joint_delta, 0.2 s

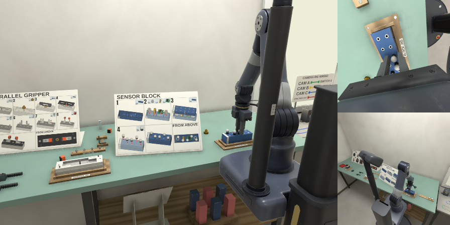R joints 9 27 118 0 36 80, 365 -49 75, -1 0 -100, -100 -2 1, 24. Torso joints 537. Base. Camera -606 602 586, 90 -26 -35, -27 -96 -1

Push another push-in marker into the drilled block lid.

R505482495500524495506 B500500500
